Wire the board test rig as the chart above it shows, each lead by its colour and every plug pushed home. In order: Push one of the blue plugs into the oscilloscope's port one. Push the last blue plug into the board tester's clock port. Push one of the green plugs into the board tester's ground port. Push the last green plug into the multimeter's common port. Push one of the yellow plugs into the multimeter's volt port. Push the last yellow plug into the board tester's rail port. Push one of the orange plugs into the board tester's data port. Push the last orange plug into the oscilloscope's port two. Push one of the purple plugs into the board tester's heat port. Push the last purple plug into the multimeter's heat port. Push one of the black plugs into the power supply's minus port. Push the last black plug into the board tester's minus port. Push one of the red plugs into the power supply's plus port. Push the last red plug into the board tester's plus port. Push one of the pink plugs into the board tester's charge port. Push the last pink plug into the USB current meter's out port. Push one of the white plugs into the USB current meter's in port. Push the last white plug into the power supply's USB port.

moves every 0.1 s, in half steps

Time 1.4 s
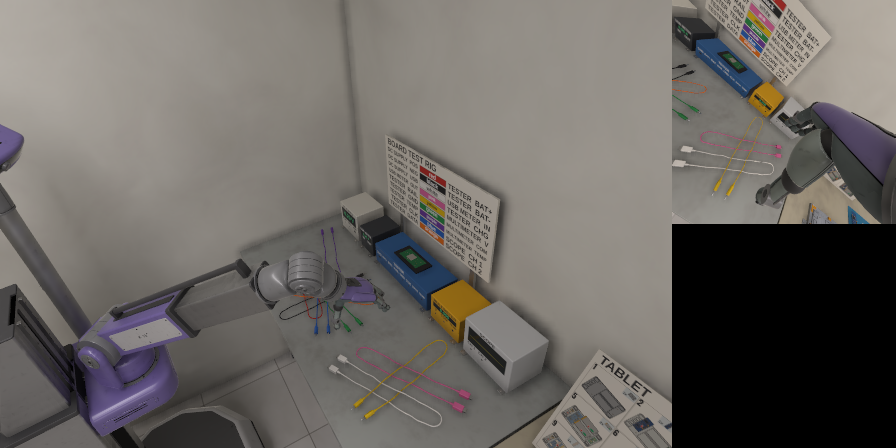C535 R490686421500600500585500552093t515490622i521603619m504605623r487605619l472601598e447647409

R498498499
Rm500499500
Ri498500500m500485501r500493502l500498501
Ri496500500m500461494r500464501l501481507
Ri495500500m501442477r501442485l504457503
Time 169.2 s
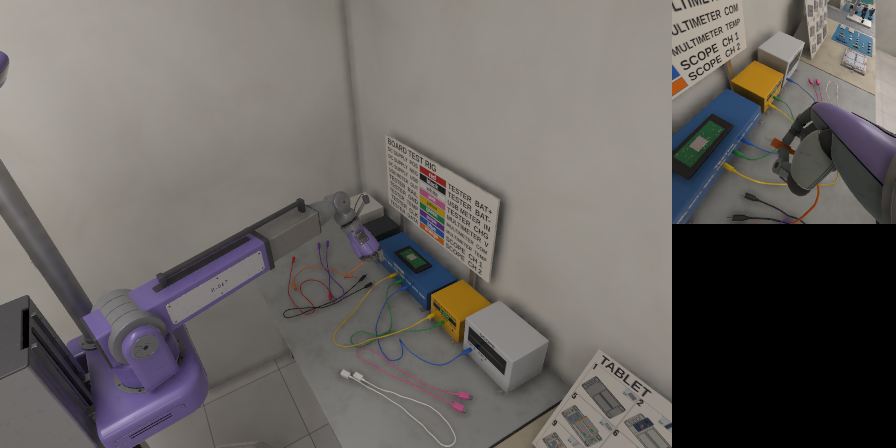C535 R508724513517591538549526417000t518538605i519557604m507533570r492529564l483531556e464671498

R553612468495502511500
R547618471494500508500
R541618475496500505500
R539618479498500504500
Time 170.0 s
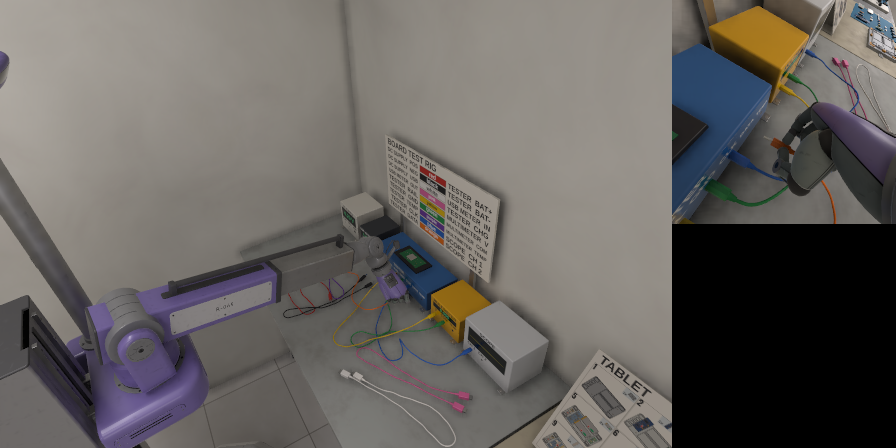C535 R524765508511593535547526416000t518538605i519557604m507533570r492529564l483531556e483705497

R512524503
hold
hold
hold
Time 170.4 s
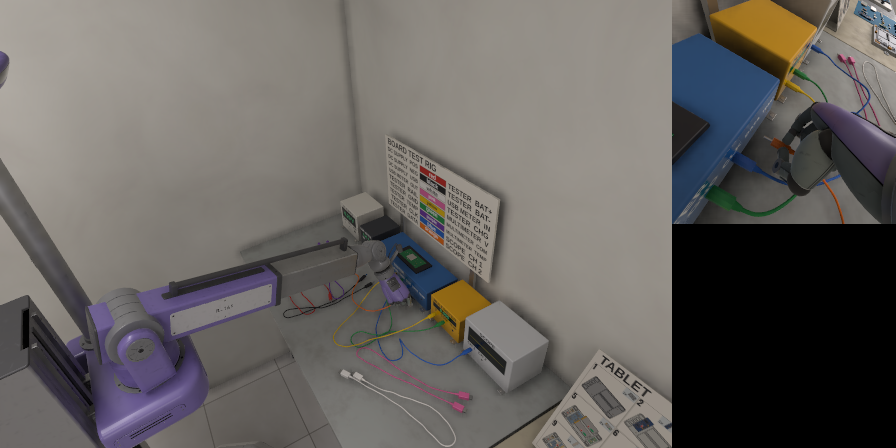C535 R526769508511593535547526416000t518538605i519557604m507533570r492529564l483531556e485708498

hold
hold
R498496499
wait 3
R505500503503504495500
R512500508504508491500
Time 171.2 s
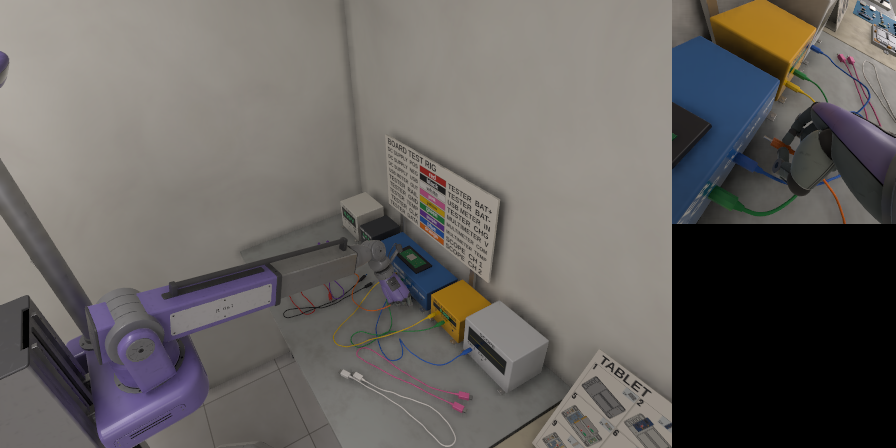C535 R526769509513593536546526415000t518538605i519557604m507533570r492529564l483531556e485708498

R517500510503508493500
R518498509
R516498508501502498500
R513498504
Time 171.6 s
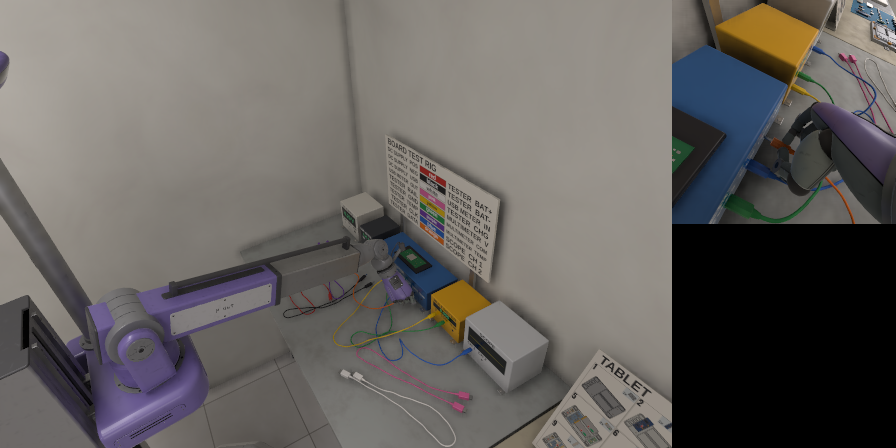C535 R530769511517592536544526414000t518538605i519557604m507533570r492529564l483531556e487709500

hold
hold
hold
R502498501
R505498503500504500500
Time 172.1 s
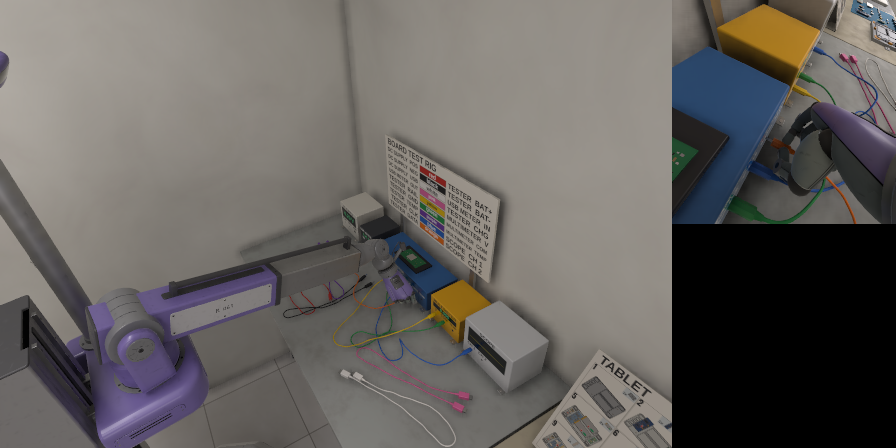C535 R530769511517592536544526414000t517538605i519557604m507533570r492529564l483531556e488709500

R509498504500506500500
R513498506500506500500
R513498506500506500500
R513498506500508500500
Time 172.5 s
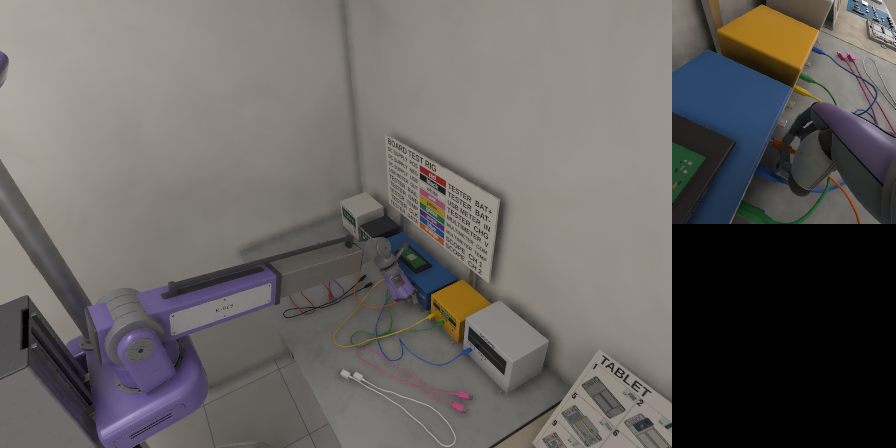C535 R532769512518592535540526412000t516539605i519557604m507533570r492529564l483531556e489710502

R514500507500508500500
R516500508500506500500
R516500508500504500500
hold
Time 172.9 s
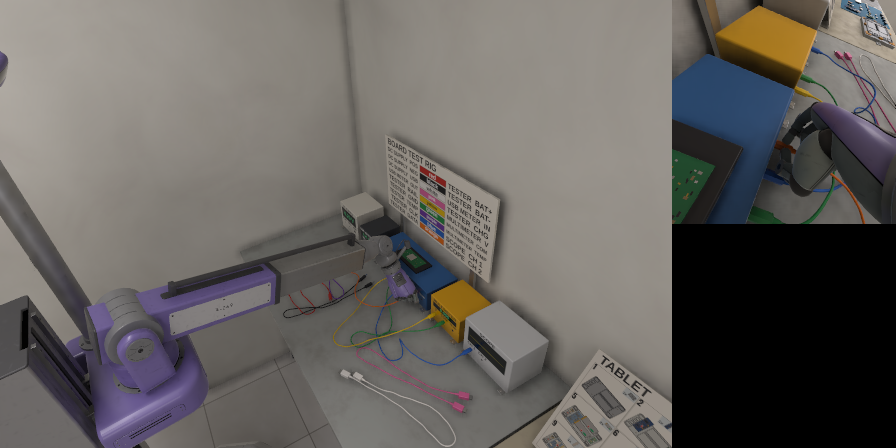C535 R533768513520592534536526410000t514539604i519558605m507533570r492529564l483531556e491710504

hold
R505502503t506517486i503486491
R504502502t502506496i501495498
R501502498t500499500i500501500r500500499
R499502497r500500499
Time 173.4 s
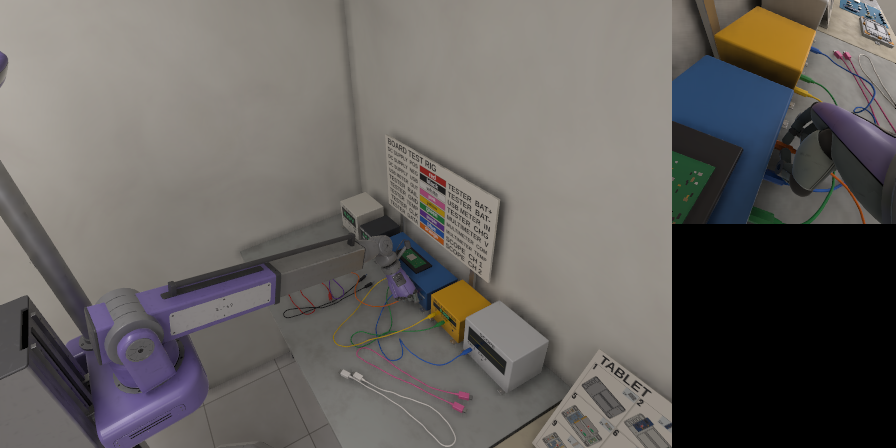C535 R533768512520592534536526410000t514538605i519558605m507533570r493529564l483531556e491710504

Ri500501500r499500500
R498500499t500499499i500501500r499500500
Rt500497500i499503501r500501500
Rt500493501i499507501m500500504r500500503l500499504
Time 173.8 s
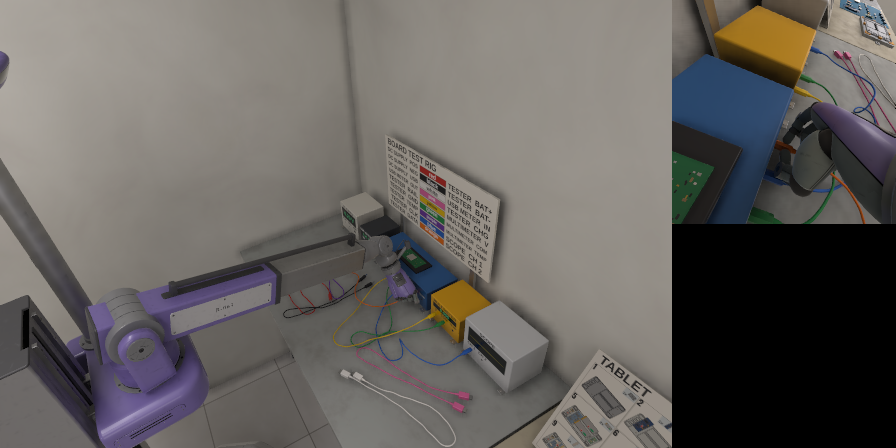C535 R533769512520592534536526410000t514536604i519560605m507533570r492529564l483531557e491710504

Rt502494500m500501507r500501505l500500505
Rt503497499i500503500m500502512r499501506l500500506
R497494496t503500499i500499500m500502507l500500506
R495476496m500502506r499501503l500501508
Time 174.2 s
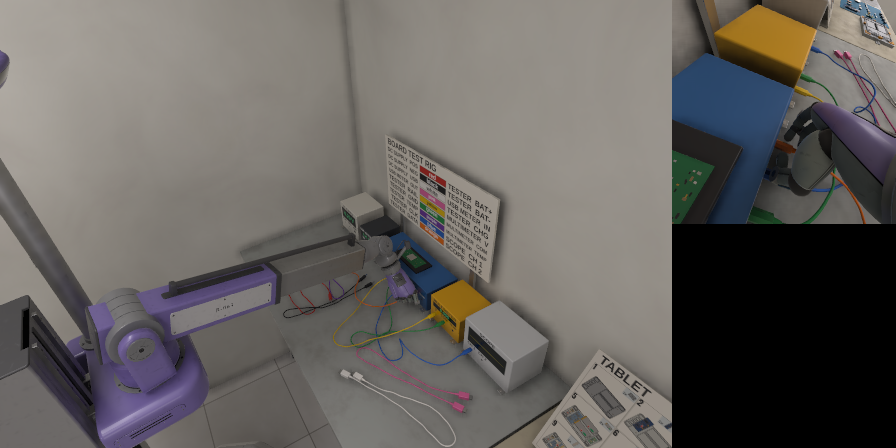C535 R533769513520592534536526410004t517531604i518565605m507534580r492530571l482531563e491710504

R489454495500498500500r500501503
R479442499500486500500i500499499m500501503r500501503l500502505
R465446503498468499500m499501503r500501503l500501502
R455468510498448499500m499501503l500501502
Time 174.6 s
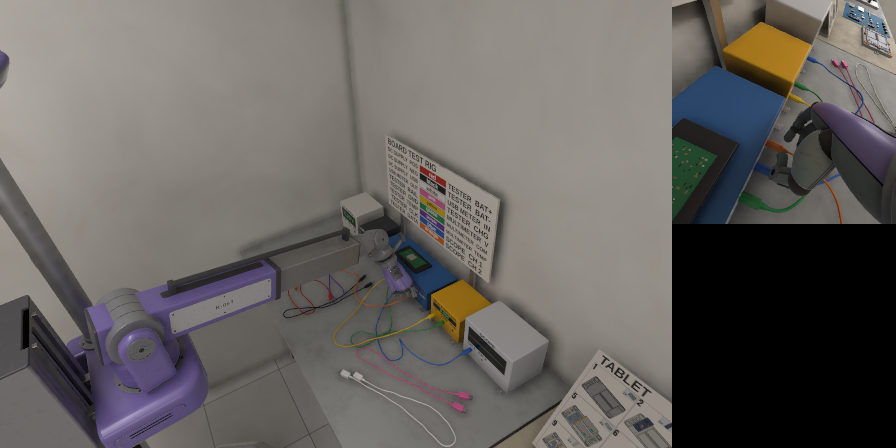C535 R529760513517592535544525414003t517531604i518564605m507535583r492532576l482532568e486702502

R448484515499434497500m500501503
R445496518497428496500r500499501l501501502
R442498519497424496500
R443498517497424496500r500499501
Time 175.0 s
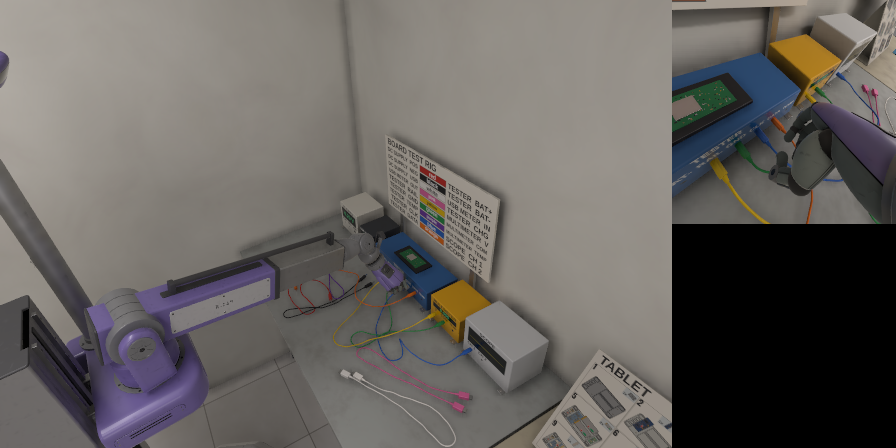C535 R518758516501593537579522443003t517531604i518564605m507536586r492531578l482532570e475700495

R445498518499426497500l500500501
R445498518499426497500
R444498520502424496500
R444496520502424496500
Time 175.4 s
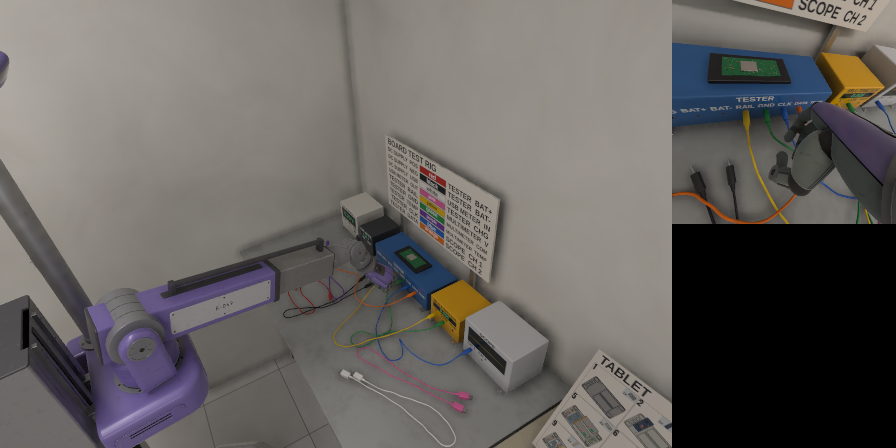C535 R507758520485594532597520488003t517531604i518564604m507536586r492531578l481532571e468700488

R444496520502426496500
R444498520502426496500
R441498521504424497500
R441498521503424499500
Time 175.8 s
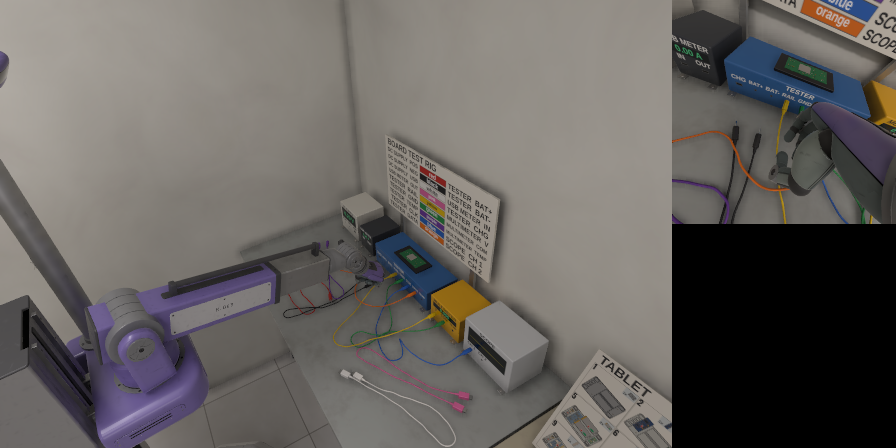C535 R496758524474594522592517537003t517531604i518564604m507536586r492531578l481532571e465700484

R441498521503424499500
R440498523503424499500
R440498523505424498500
R440498523504424500500
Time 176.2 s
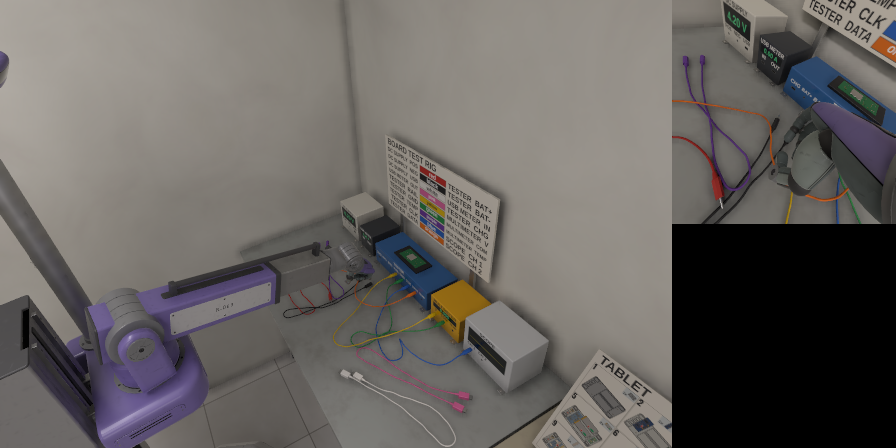C535 R484758528469595508563514576003t517531604i518564604m507536586r492531578l481532571e466701485

R440498523504424500500
R440498523504424502500
R440498523505424503500
R439498522505424503500
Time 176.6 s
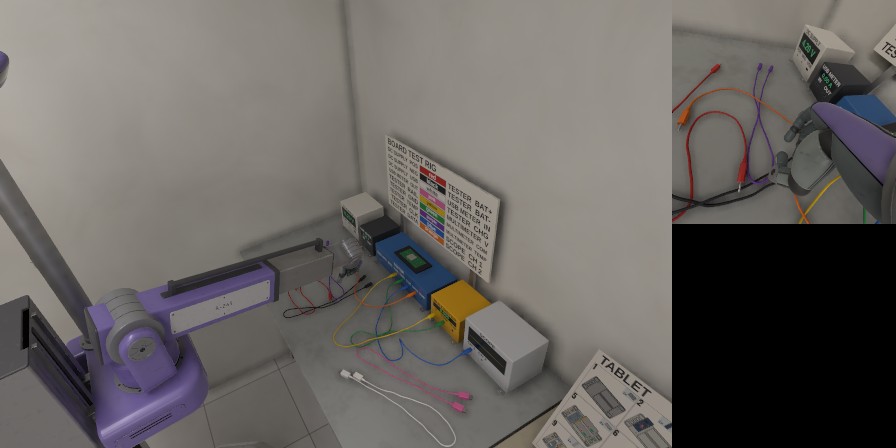C535 R473758532469595494518512598003t517531604i518564604m507536586r492531578l481532571e468701491

R438498523505424503500
R438498523505424503500
R439496522503424504500
R440496520504424502500
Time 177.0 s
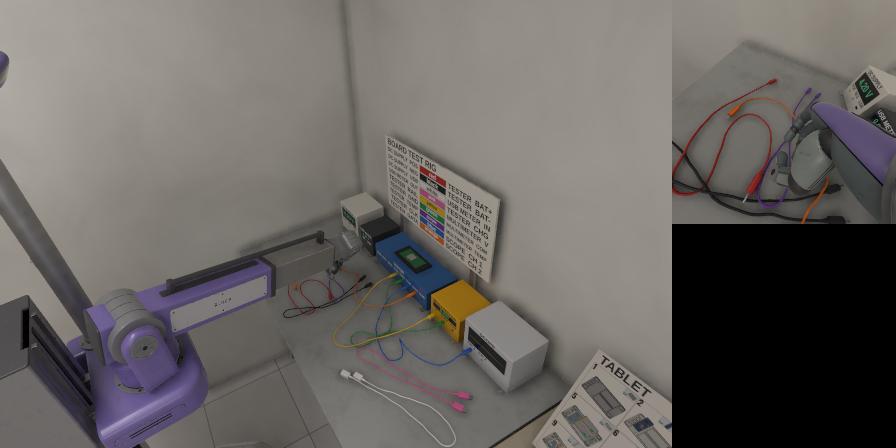C535 R461758537475595483468509594003t517531604i518564604m507536586r492531578l481532571e468702503

R440496520504424500500
R437498521508426497500
R435498520508424497500
R436498518507424499500
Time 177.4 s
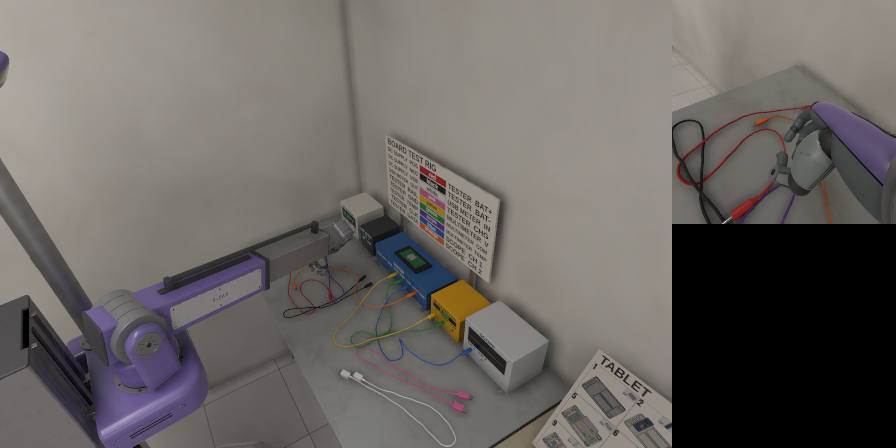C535 R449758541488597478426506567003t517531604i518564604m507536586r492531578l481532571e462702517

R438496519504426500500
R438498519500426504500
R439498517495426506500
R440498518492426507500
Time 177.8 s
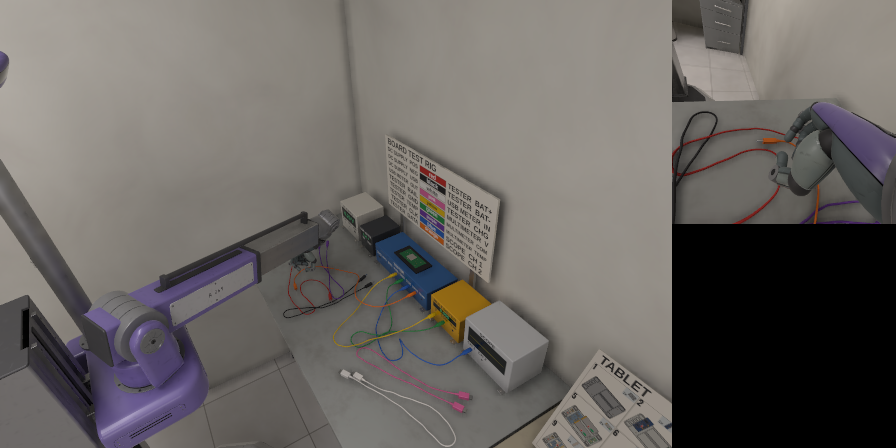C535 R438758544499597476403504523003t517531604i518564604m507536586r492531578l481532571e453703533

R442500519490430506500
R449512518490438506500
R460526514494452504500
R477538507496472503500
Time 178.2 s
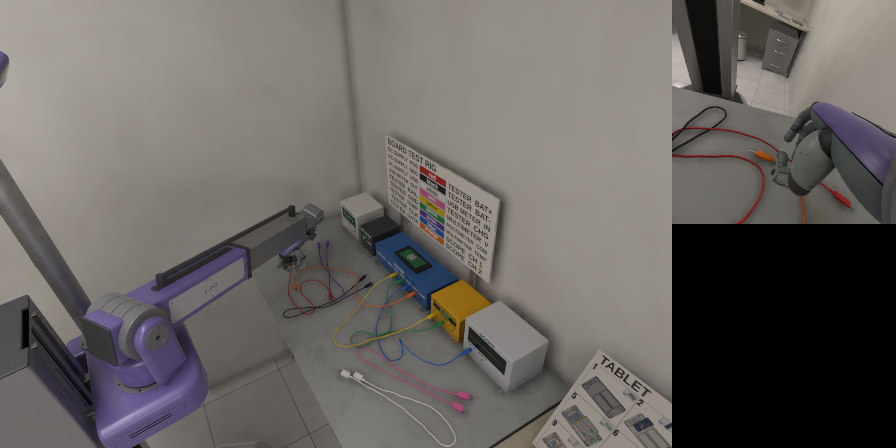C535 R428761548506596472402501481003t517531604i518564604m507536586r492531578l481532571e441707549

R489542499497488501500
R499530497
hold
hold
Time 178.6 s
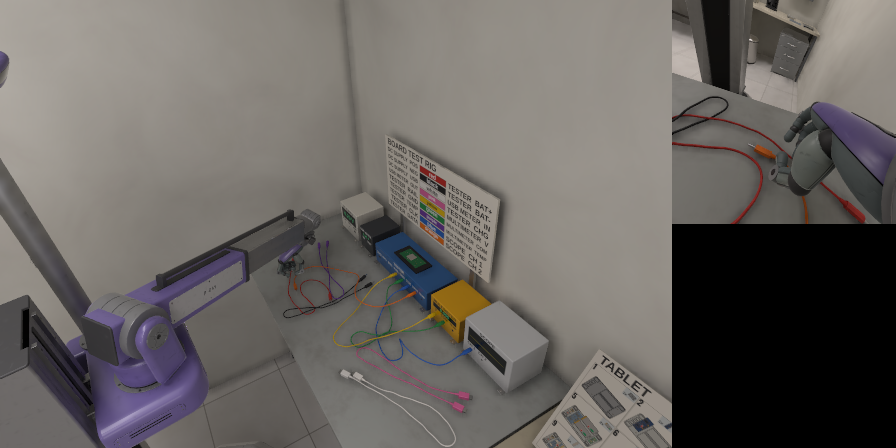C535 R427767548507595471403500476003t517531604i518564604m507536586r492531578l481532571e439713551

hold
R502512486t500498500i500502500
R505528476
R507538472502498501500t500499500
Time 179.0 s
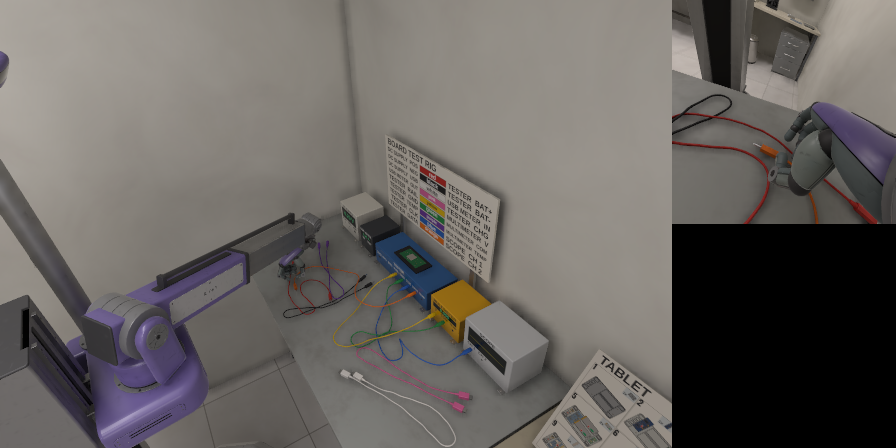C535 R428771545507595471403500476006t517530604i518565605m507536586r492531578l481532571e439715549

R506538478
R503532488
R500524496
R499512497
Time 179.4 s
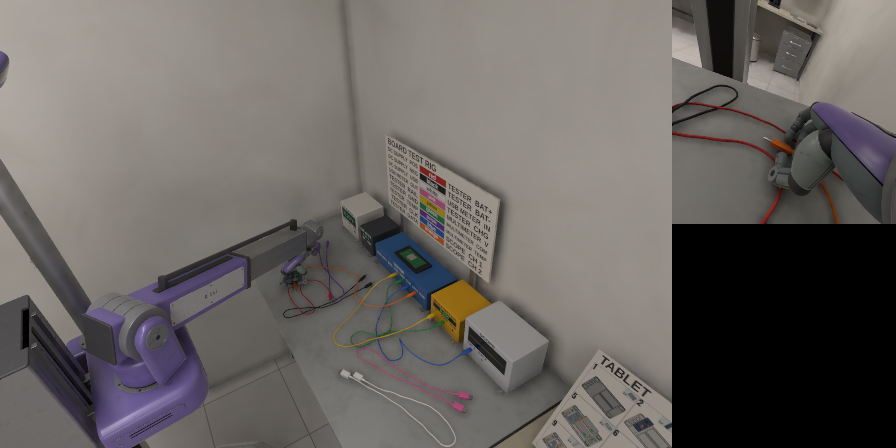C535 R428777544507596472403500475006t517530604i518566605m507536586r492531578l481532571e440721547

R499504497
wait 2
Rt500503500i500497500
Rt500505500i500496500
R499498497i500496500
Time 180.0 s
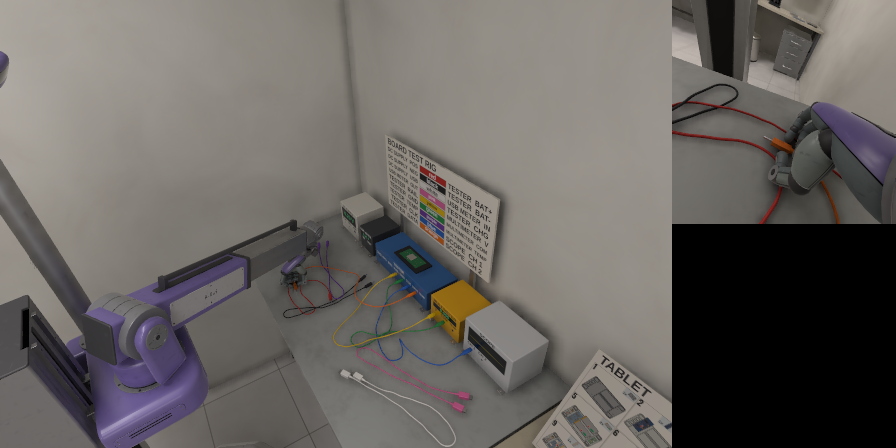C535 R428777544507596472403500475002t518532604i518563604m507536586r492531578l481532571e440721547

Ri501496499
Ri501495499
Rt500502500
Rt500503500i500496499
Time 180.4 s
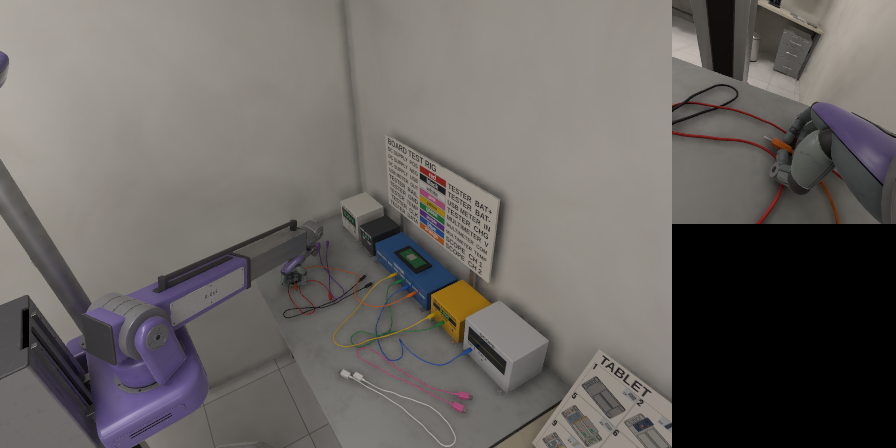C535 R428777544507596472403500475000t518534604i519558604m507536586r492531578l481532571e440721547

Rt500503498i500496498r500500499l501500500
Rt501512494i502489493m500499497r500499496l501499497
Rt502519488i504482487m500498496l502499496
Rt502521486i504481485m500498496r500499496
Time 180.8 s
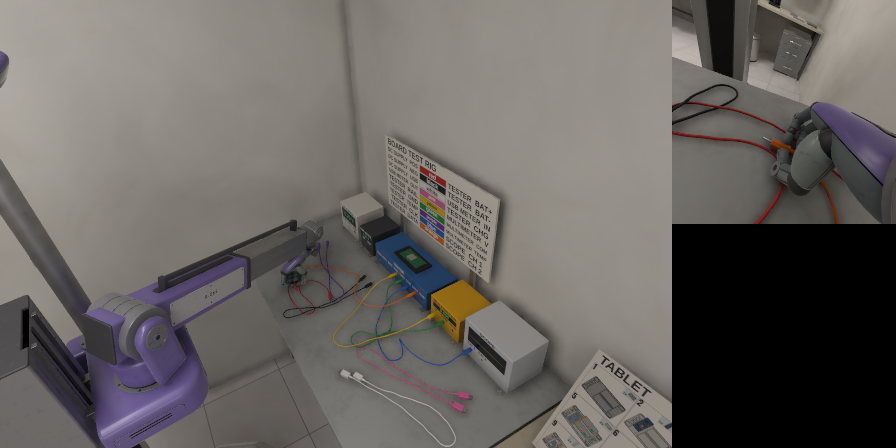C535 R428777543507596472403500475000t518536604i520555602m507535583r492530575l482531567e440721547

Rt503522485m500498496r500499496l502500496
Rm500498496r500499496l502499496
Rm500499496r500499496
Ri504482486m500499496r500499496l501499496
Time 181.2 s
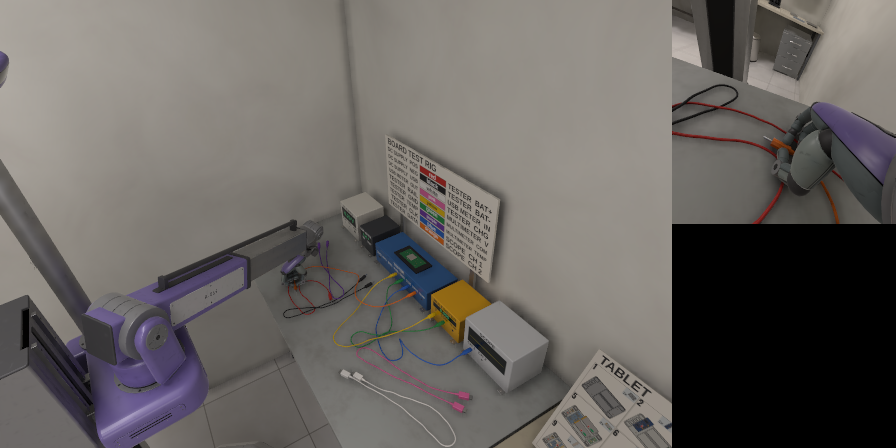C535 R428776544507596472403500475000t518537605i520556603m507533579r492529572l484530563e440721547

Rt503522484m500499496r500499496
Rm500499496r500499496l500500497
Rm500499496r500499496l500500498
hold
Rm500500497r500500497l500501498
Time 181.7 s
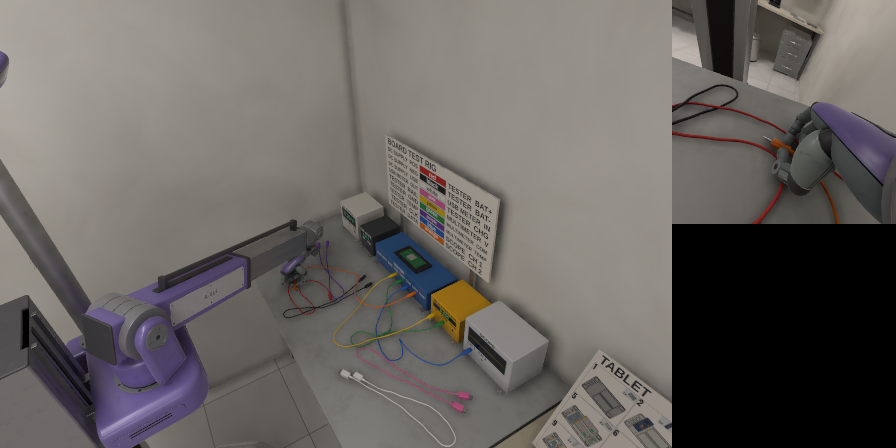C535 R428776544507596472403500475000t518537605i520556603m507532572r492528566l483530558e440721547

hold
R498498499
R498478499m500500498r500501498
R501450498
R502418496501500498500
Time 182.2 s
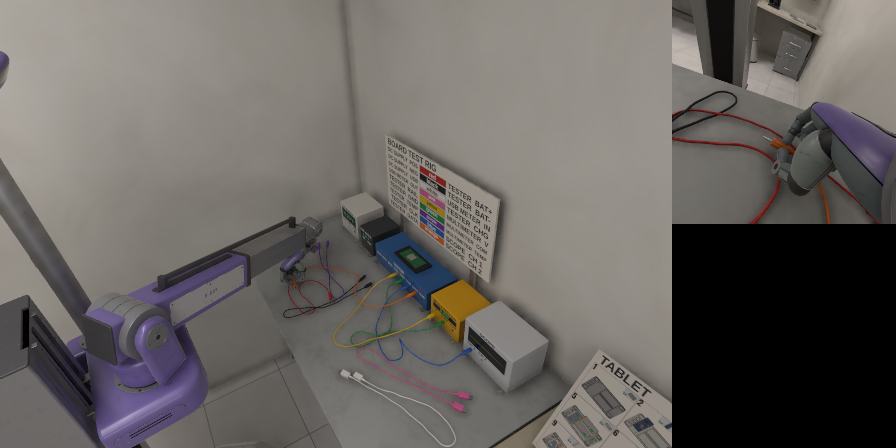C535 R428771544507596472403500475000t518537605i519556603m507532570r492529565l483531557e440718547

R505404494501504498500
R525420475501526498500
R553448454501552498500
R574476438504570497500
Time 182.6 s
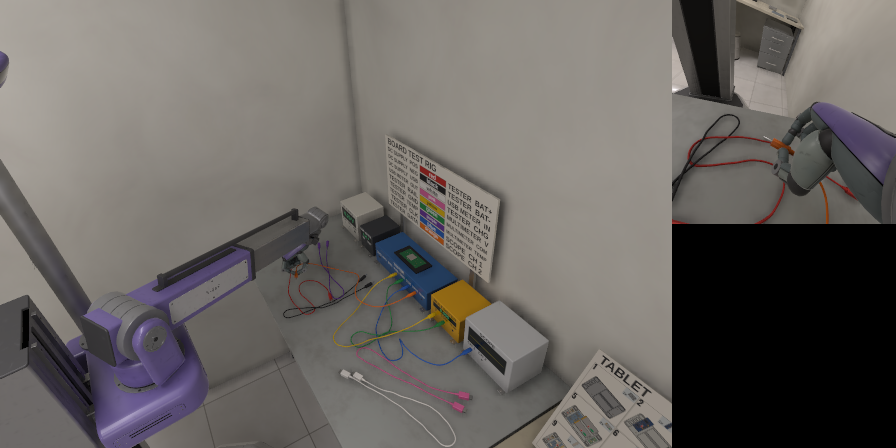C535 R434757538503596472400502497000t518537605i519556603m507532570r492529565l483531557e446704539

R579492432507574495500
R580498430507576495500
R578498431505576494500
R578498431501576494500
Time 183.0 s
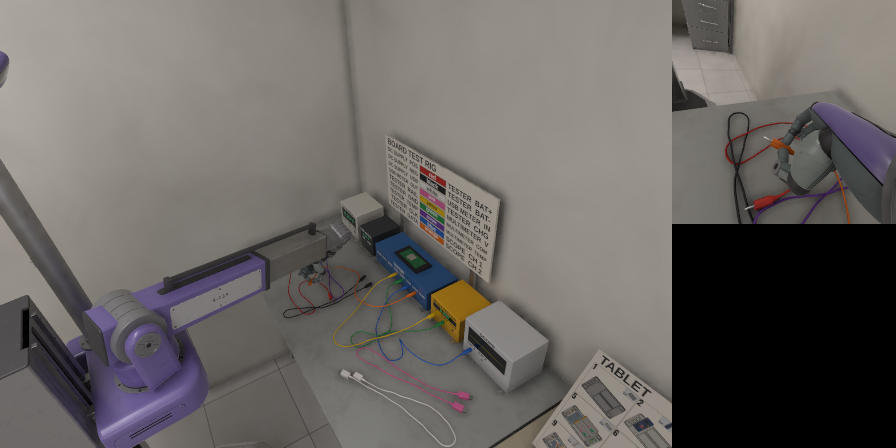C535 R449757526493597477412505546000t518537605i519556603m507532570r492529565l483531557e462702513

R578500431497576496500
R579500432496576500500
R579500432493576501500
R579498432493576501500
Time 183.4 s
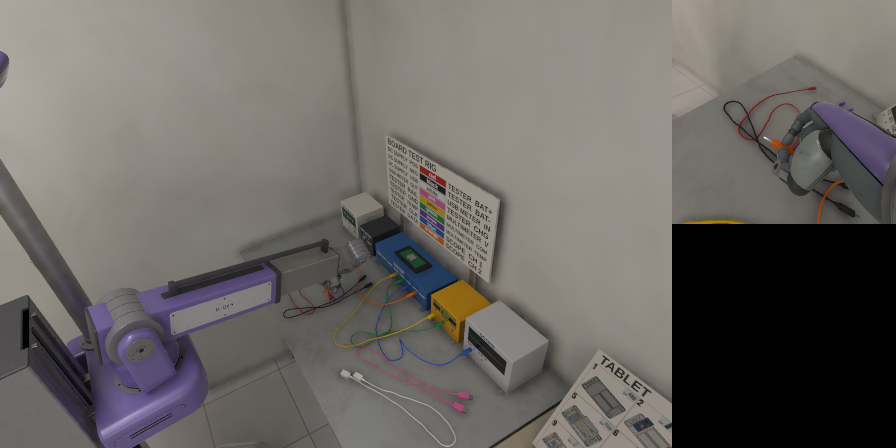C535 R465757513481596479446507584000t518537605i519556603m507532570r492529565l483531557e472701489

R579498432493576501500
R579498432496576500500
R578500429495576497500
R577500428495576497500
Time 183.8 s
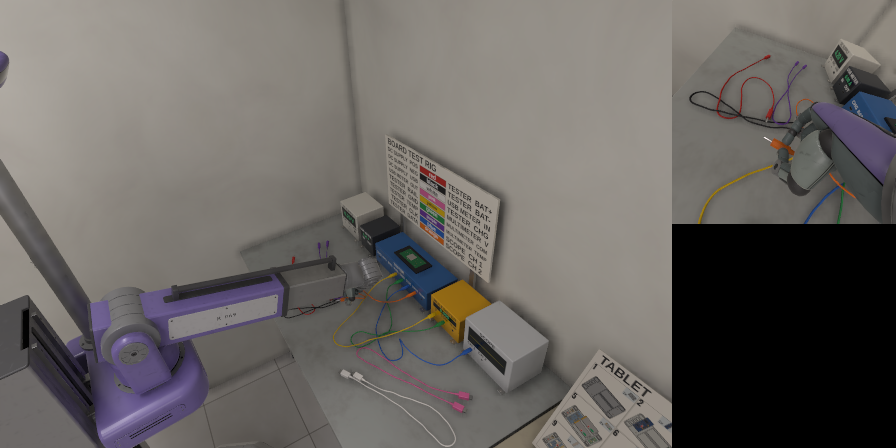C535 R480757500471595489495510599000t518537605i519556603m507532570r492529565l483531557e478701468

R576498430495576497500
R575498432495576497500
R575500432494576499500
R576500430496576500500
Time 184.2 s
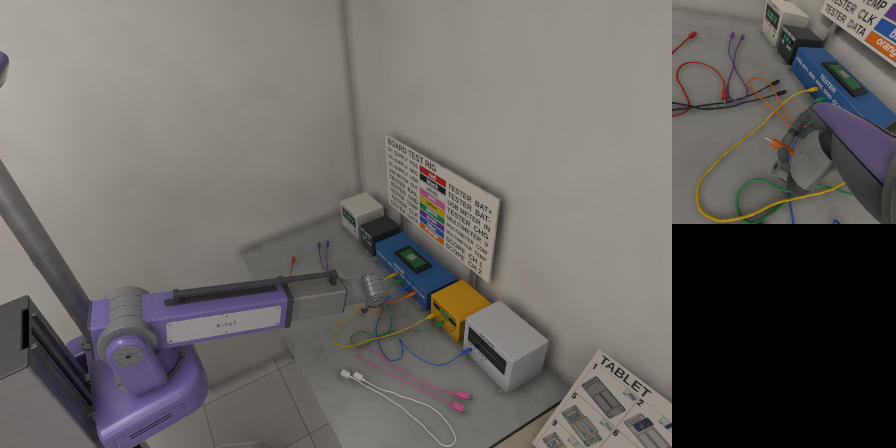C535 R495757487468595501545514588000t518537605i519556603m507532570r492529565l483531557e479700452

R578500429496576500500
R576500430496576500500
R576500430495576502500
R575500432495576502500
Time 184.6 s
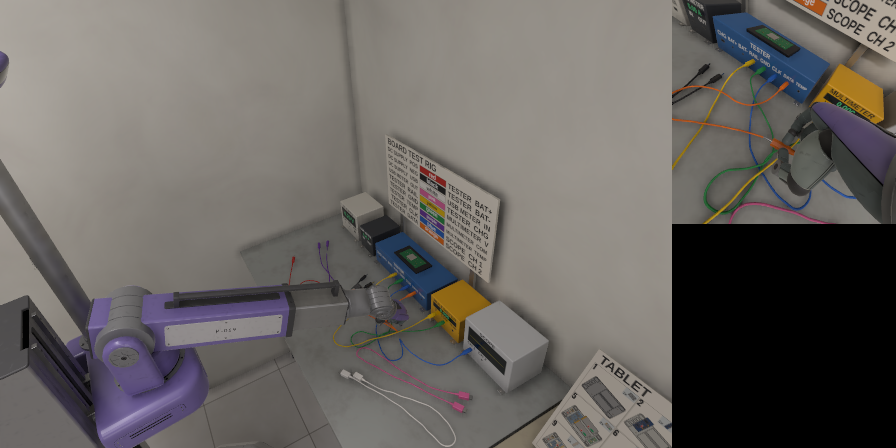C535 R510757474470594515582517554000t518537605i519556603m507532570r492529565l483531557e480699441

R575500432495576502500
R575500432495576502500
R575500432496578503500
R574500433496578503500
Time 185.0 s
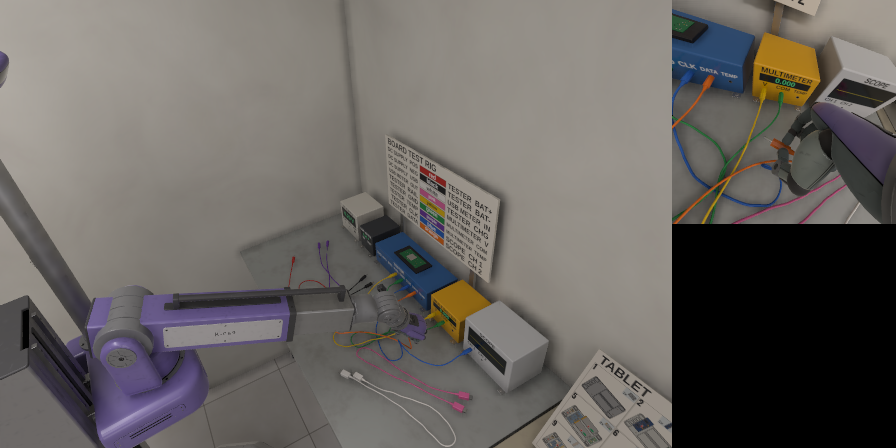C535 R525758461479594527598520506000t518537605i519556603m507532570r492529565l483531557e484699436

R574500433496576503500
R574500433496576503500
R574500433498576504500
R574500433498576504500
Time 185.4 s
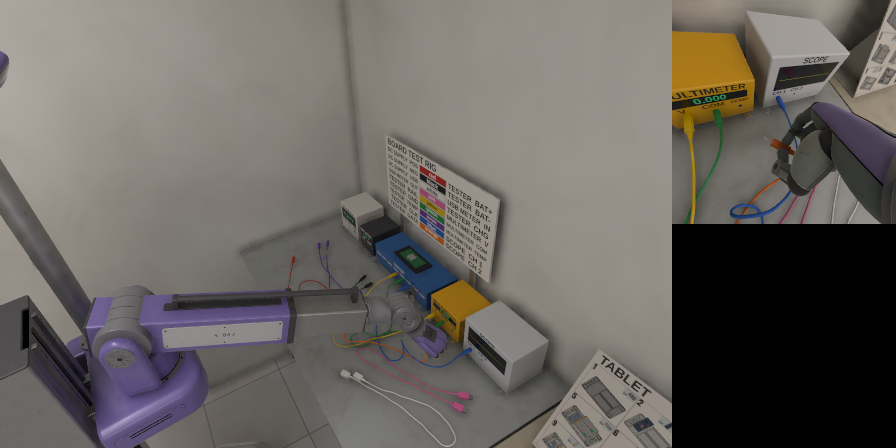C535 R539758448492593535588524458000t518537605i519556603m507532570r492529565l483531557e492699434

R574498433498578504500
R573498435499578502500
R571504441499572502500
R564524460499556502500
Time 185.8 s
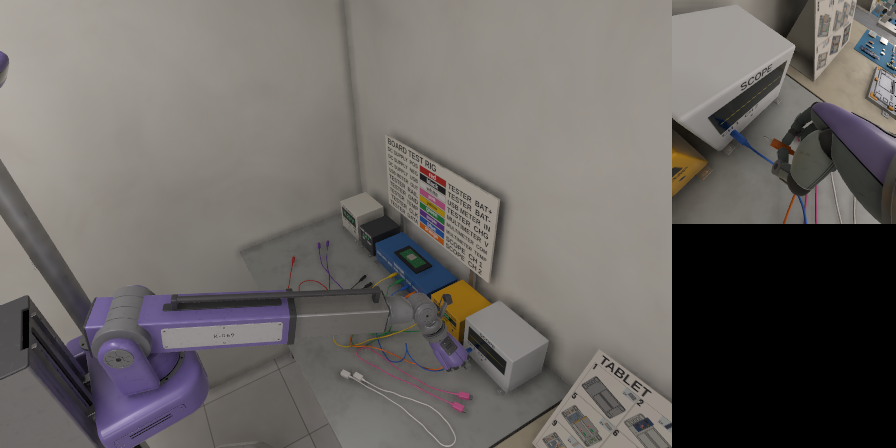C535 R554759436508593536556526422000t518537605i519556603m507532570r492529565l483531557e506699433

R554542479499536502500
R539550497499518502500
R524544505
R511526505
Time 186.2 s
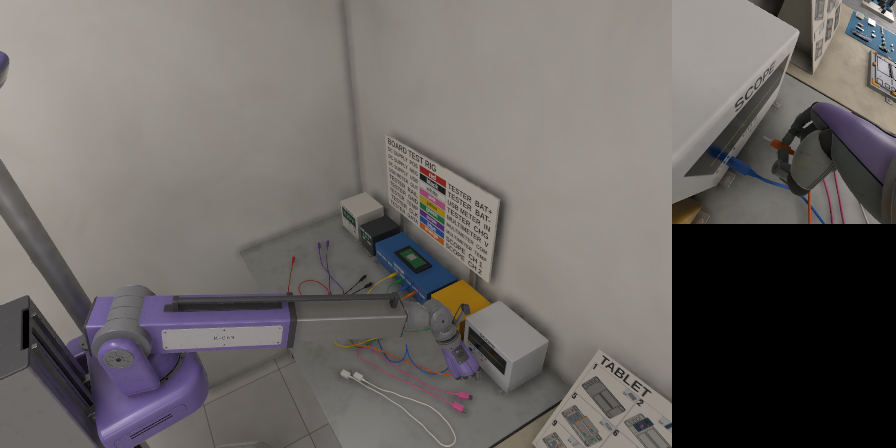C535 R561768435511593535546527415000t518537605i519556603m507532570r492529565l483531557e516707434

hold
hold
hold
R505500503502502496500
R510502507503506495500
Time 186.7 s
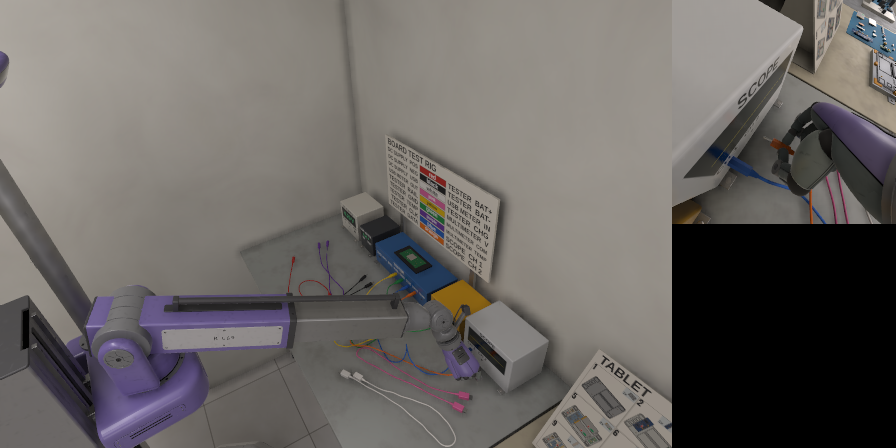C535 R562768435512593535546526415000t518537605i519556603m507532570r492529565l483531557e516708435

R514502509503506495500
R514502507502504496500
R514500507
R513498506501502498500
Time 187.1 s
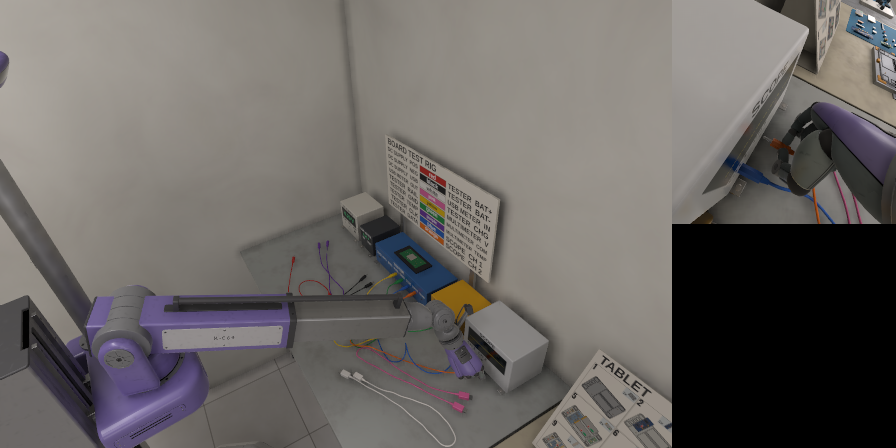C535 R565769437515592536544526414000t518537605i519556603m507532570r492529565l483531557e518710436

R511496505
R507498503
hold
hold
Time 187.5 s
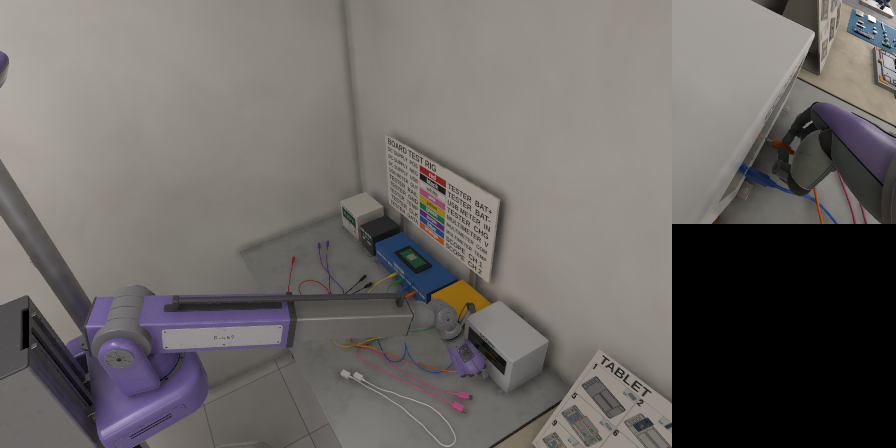C535 R567769438516592536544526414000t517537605i519556603m507532570r492529565l483531557e520710437

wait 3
R502498501
R507498503500504500500
R511498505500506500500
R512498508500506500500
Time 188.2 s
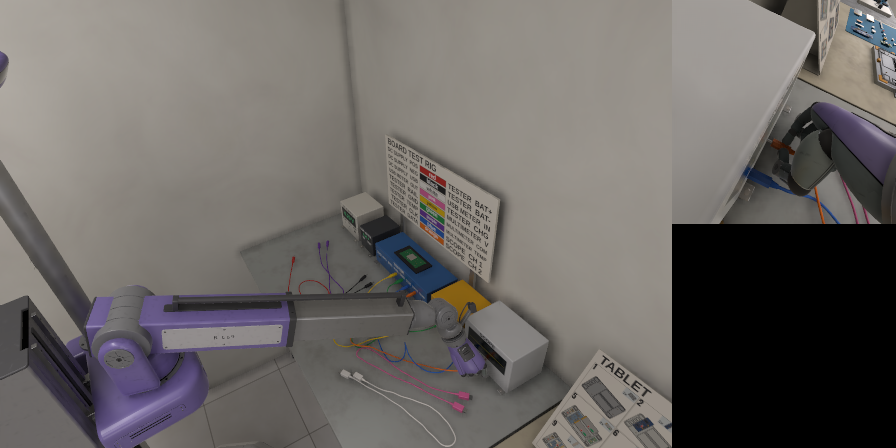C535 R568769438517592536542526413000t517537605i519556603m507532570r492529565l483531557e521710438

R513498506500506500500
R514498507500508500500
R516500508500508500500
R517500510500506500500
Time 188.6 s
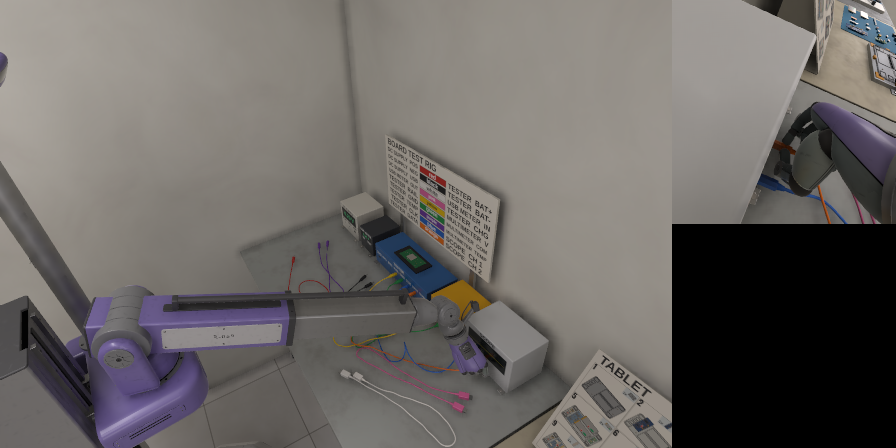C535 R569769439518592535538526411000t515537605i519556604m507532570r492529565l483531557e523710440

R514500507500506500500
R511500505
hold
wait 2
R507500503t503512493i502489493
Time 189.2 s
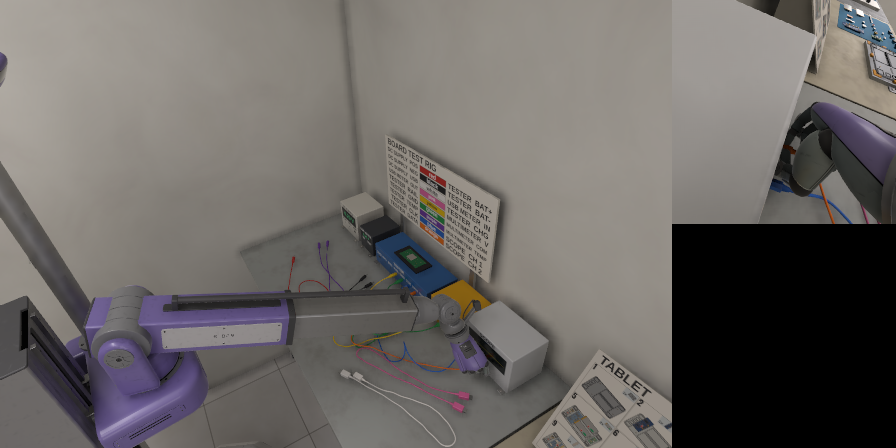C535 R570769439519592534535526410000t514537605i519556604m507532570r492529565l483531557e523710441

R504500502t501500500i501500500r500500499
R500502500t500499500i500501500r500500499
R498502499r499500500
R496502498t500499500i499501501r499500500
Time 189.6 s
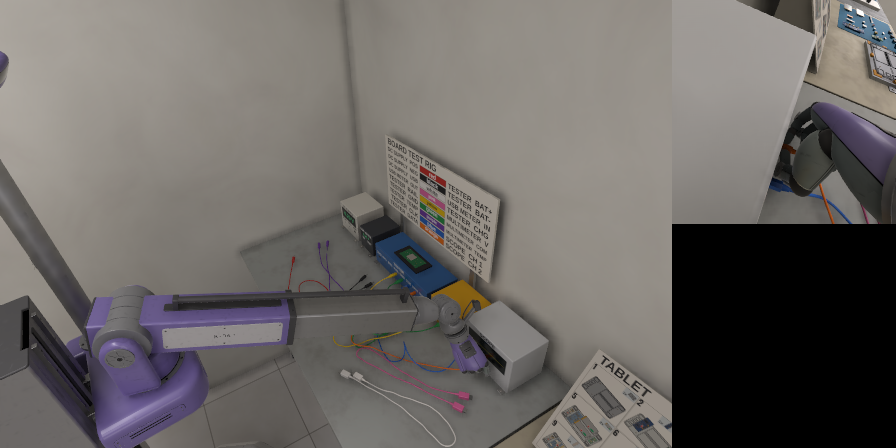C535 R570769439519592534536526410000t514536605i520558604m507532570r492529565l483531557e523710441

Rt500498500i499501501r500501500
Rt500494500i499505501m500500501r500500501l500500501
Rt501493499i498508501m500501508r500501504l500500502
Rt502495499i498508501m500502511r499501506l500500508
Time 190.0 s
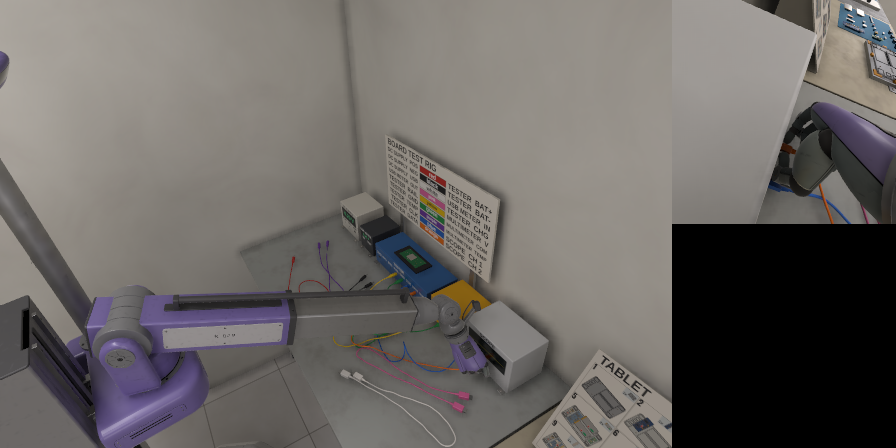C535 R569769439519592534536526410001t514531605i518562605m507532572r492529566l483531558e523710441

Rt503500499i500503500l500500506
R498494499t502502500i500499500l500501509
R495474497m499501503r500501503l500501505
R489454499500498500500m499501503r500501503l500501504
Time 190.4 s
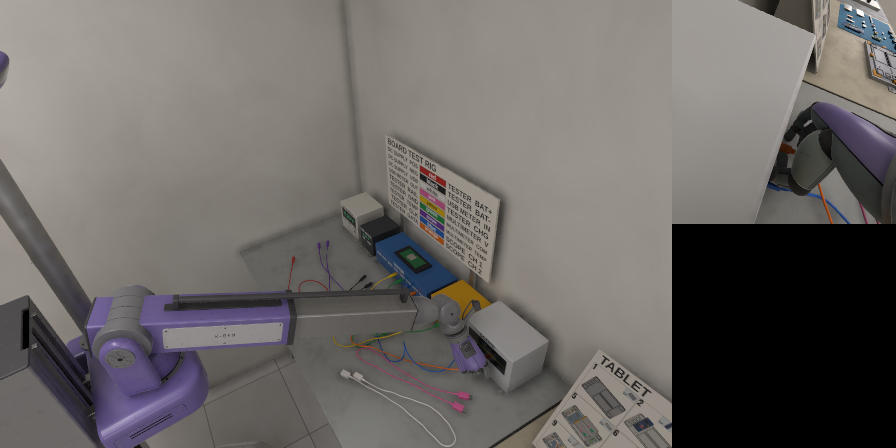C535 R569768439519592534536526410003t517531604i518565605m507534581r491530573l482531566e523709440

R471442510500494500500m500501503r500501503
R450444529498488499500m500501503r500500502l500501502
R426462553496480498500m500501503r500500502l500501502
R410480572495474497500m500501503r500500502l500501502
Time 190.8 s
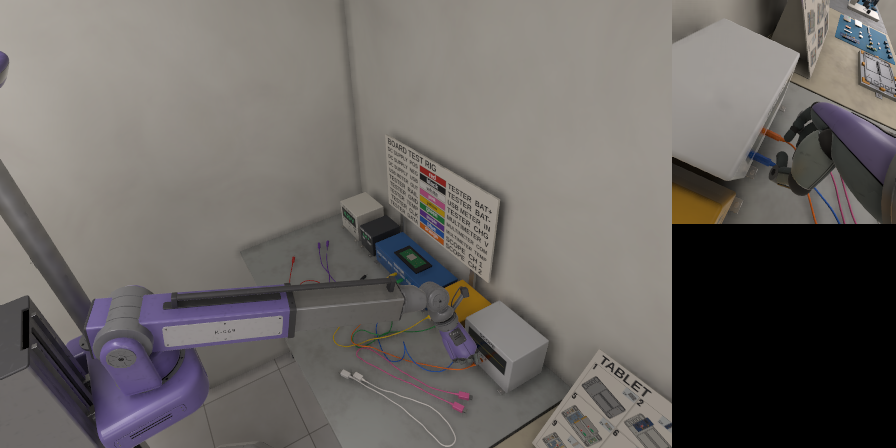C535 R561758444517592535542525413003t517531604i518565605m506535585r491531577l482532568e513700444

R399492582495472497500m500501502
R398494584495472497500l500500501
R397494586495470497500l500500502
R398494584496470498500
